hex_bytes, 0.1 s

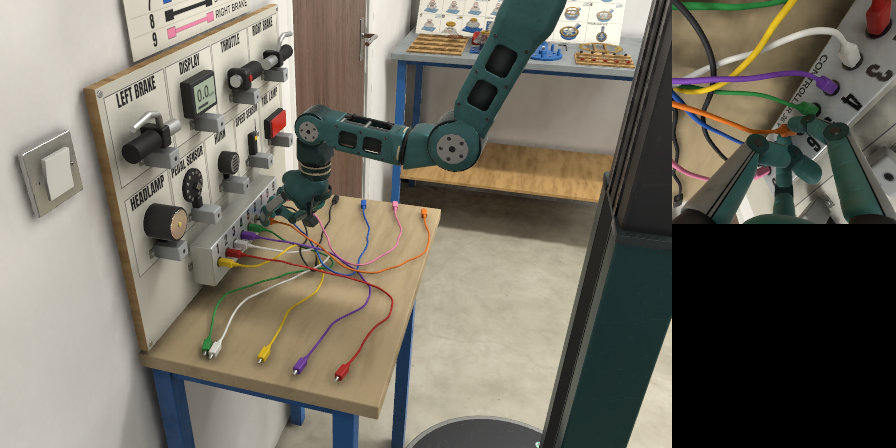R -135 614 1089, -64 75 19, -72 -67 21, 21, tips 0 29 105, 12 7 151, -12 7 151. Base. Camera 1511, 0 50 87, 100 0 0

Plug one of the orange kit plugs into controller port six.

80582181A800800800F61800800800800800800800800800800800800
